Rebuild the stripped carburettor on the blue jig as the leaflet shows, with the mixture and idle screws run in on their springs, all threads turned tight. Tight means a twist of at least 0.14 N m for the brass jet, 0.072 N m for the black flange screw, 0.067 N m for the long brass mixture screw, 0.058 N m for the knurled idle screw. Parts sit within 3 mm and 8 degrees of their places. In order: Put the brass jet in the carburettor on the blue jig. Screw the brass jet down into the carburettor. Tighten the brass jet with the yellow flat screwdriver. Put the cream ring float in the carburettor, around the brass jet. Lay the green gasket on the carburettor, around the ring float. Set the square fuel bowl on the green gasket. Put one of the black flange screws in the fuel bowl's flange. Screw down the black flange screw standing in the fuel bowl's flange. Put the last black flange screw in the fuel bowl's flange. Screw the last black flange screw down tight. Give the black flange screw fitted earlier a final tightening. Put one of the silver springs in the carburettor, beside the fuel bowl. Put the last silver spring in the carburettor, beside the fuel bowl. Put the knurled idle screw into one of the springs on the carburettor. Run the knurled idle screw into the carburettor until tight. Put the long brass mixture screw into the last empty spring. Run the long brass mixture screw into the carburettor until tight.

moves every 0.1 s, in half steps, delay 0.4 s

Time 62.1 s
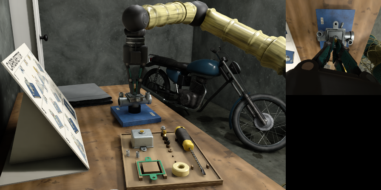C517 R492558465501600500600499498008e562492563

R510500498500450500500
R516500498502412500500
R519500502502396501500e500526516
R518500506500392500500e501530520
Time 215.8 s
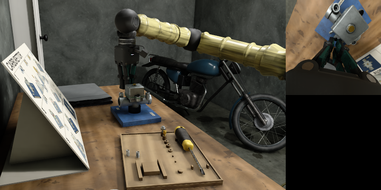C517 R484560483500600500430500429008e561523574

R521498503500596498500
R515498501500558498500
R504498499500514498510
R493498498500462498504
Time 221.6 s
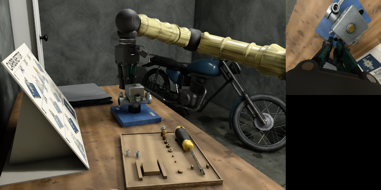C517 R484560483500600500429500429012e561524575

hold
R502498500502506500500
R509498504500542500500
R516498506500580498500
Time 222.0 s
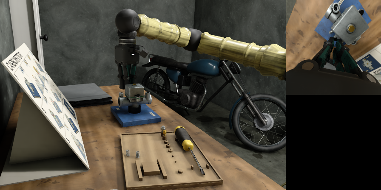C517 R484560483500600500430500429008e561524575

R518498508500598498500e513496511
R520498506500600498500e510496508
R517498502500582498500e510494508
R510498500500542498500e505498505
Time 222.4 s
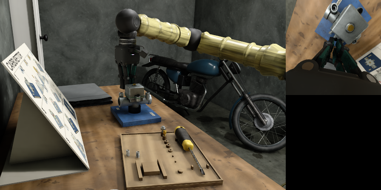C517 R485560483500600500426500433008e561523575

R500498500500492500510
R491498498500442500504
R485498495502410500500
R482500492502400500500e485508487
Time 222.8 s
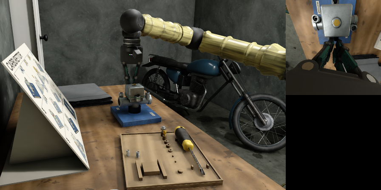C517 R489560485500600500400500503008e564522577

R483500490500402500500e485510487
R488500493500432500500e490508492
hold
hold
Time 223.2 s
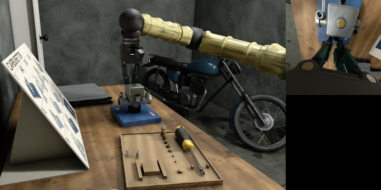C517 R488560485500600500402500479014e563522576

R501498498500500500500
hold
hold
R500482500500500502500
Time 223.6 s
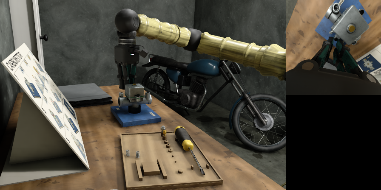C517 R484560483500600500430500429012e561524574

R500460500
R503448497500506500500
R504450493500518500500
R505460488500538500500
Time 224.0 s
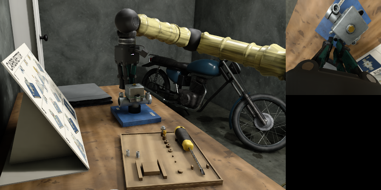C517 R484560483500600500430500429012e561523574

R510468483500556500500e493484489
R515474476500574500500
R516476472500590498500
R515474470500596498500
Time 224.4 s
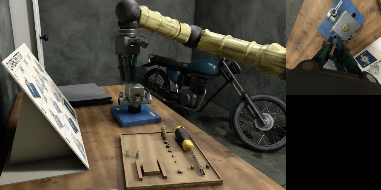C517 R485552483500600500428500431012e560519573

R515478470498596500500e495478487
R516480472498596500500e495480487
R518484471500594500500e497476488
R518486471500594500500e497474486
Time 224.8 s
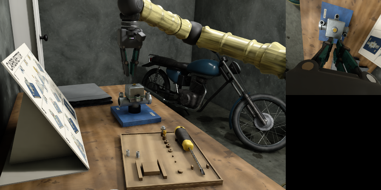C517 R487545478500600500402500480012e559514571

R517488469498596500500e497476486
R516492472498596499500e500478490
R516498472498594499500e499476488
R516502472500594500500e500478490
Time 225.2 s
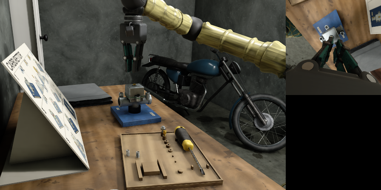C517 R491541472500600500413500549012e559509568

R515506470500596500500e497480488
R516512472498594500500e500482490
R514524474498588500500e500486492
R513532476500578500500e496492493
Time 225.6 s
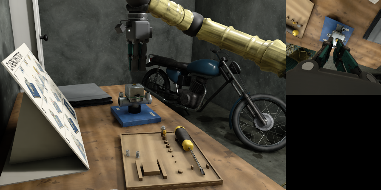C517 R494539467501600500459500591012e558504566

R511548479500566498500
R508560484498552499500
R506558490498532500500
R503546495500516500500
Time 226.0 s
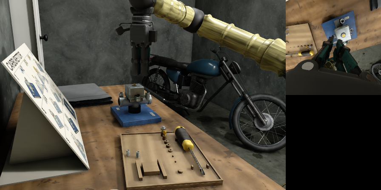C517 R498542460500600500535500594012e558500563

R501526498
hold
hold
hold
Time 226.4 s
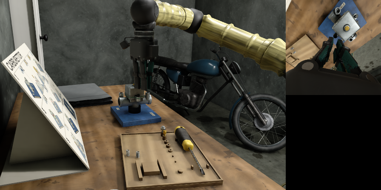C517 R500554457500600500568500573012e557501563

R500506500
R499512502
R499514502
R500512500
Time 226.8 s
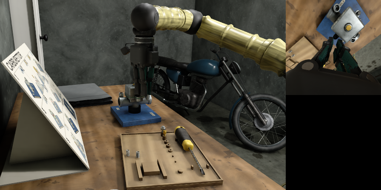C517 R500557456500600500570500572012e557502563

R501506498
hold
hold
hold
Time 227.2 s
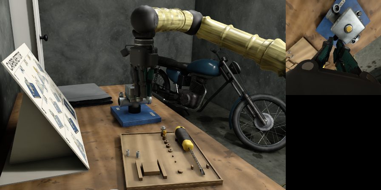C517 R499559457500600500570500572012e557503563

R500500498500500500488
hold
hold
hold
R497500497500524500500e498502499
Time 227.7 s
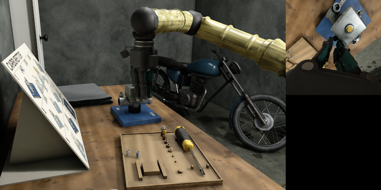C517 R500560457500600500570500572012e556503563

R490500492500566500500
R483500490500596500500
R482500492500604502500e497482486
R483500496500596502500
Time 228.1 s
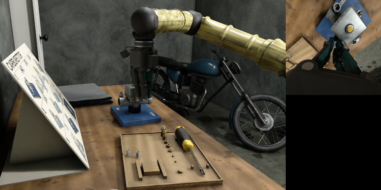C517 R499560457500600500570500572008e556503563

R489500498499556502500
R496500499499520502510
R500500500500502500504
hold
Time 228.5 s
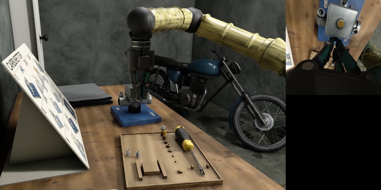C517 R496560455500600500598500517008e555500560

R500500500500500500500
hold
R500500498
hold
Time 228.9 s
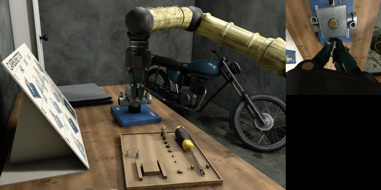C517 R495560455500600500600500492008e555498559

hold
hold
R511498502500456500500
R519498502500412500500
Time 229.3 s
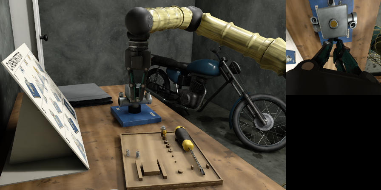C517 R495560455500600500600500492012e555498559

R520500506500396500500e502526516
R518500508500396500488e502530518
R512502507500422500500
R507500502500464500500
hold
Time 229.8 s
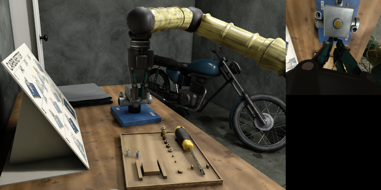C517 R496560455500600500599500515012e556500561

hold
R497500495500528500500
R489500490500572500500
R485500489500598500500e496478484
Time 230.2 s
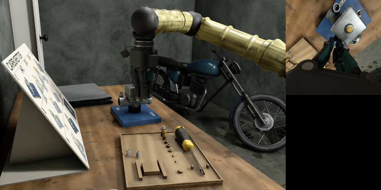C517 R499560457500600499570500572008e556504563

R482500492500606500500e494484485
R483500496498592500500
R489500498498554500500
R496502501500518500510
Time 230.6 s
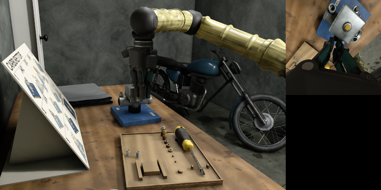C517 R498560456500600500585500553008e556502562

R500502500500504500504
hold
hold
hold
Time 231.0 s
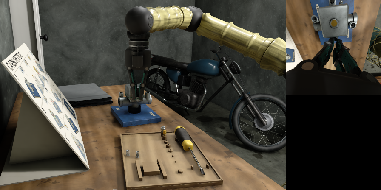C517 R495560455500600500600500494008e555498559

hold
R500476500
R500454498500496500500
R500456492500484502500
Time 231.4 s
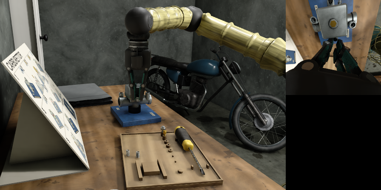C517 R495560455500600500600500492012e555498560

R498474484502468501500
R496490476502446500500e481508482
R495502468500428500500e475520479
R493510461500410500500e471520474
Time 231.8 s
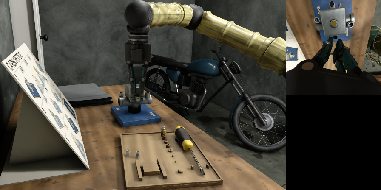C517 R495555455500600499600500493012e556496559

R492512457500400500500e470518468
R493514452502394501500e467522467
R493514452500392502505e467526467
R493514452500394500500e470524468
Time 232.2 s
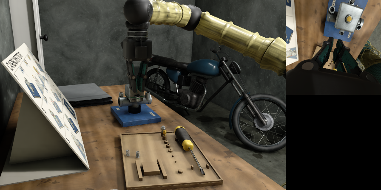C517 R494552449500600500592500539012e553497556

R493516452500392500500e469526464
R493516452500392502500e471524464
R491518455500392502500e471526464
R491516455500392500500e473524463
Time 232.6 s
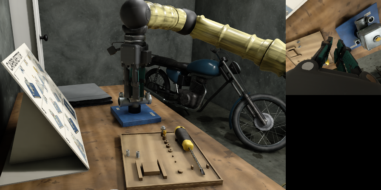C517 R492555440500600500546500589016e546502548

R493518454500392500500e472528461
R493518452500394502500e474526461
R491518453500394502500e477524462
R493518452500392500500e476526459
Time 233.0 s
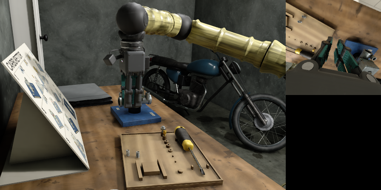C517 R490559429500600500458500591017e539507540

R493518454500394500500e479524462
R493520454500394502500e478528460
R493518454500396502500
R491520455500396500500
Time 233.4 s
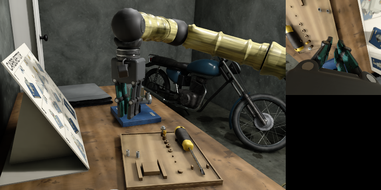C517 R489563419500600500405500533017e534513532

R492518457500398500500
R493518461500406502500e485522462
R494518465500416502500e485524464
R495516468500428502500
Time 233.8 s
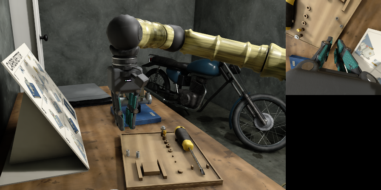C517 R487567409500600500411500455017e529518523

R496516474500442500500
R497514480500456500500
R499512486500468500500
R500506492500482502500
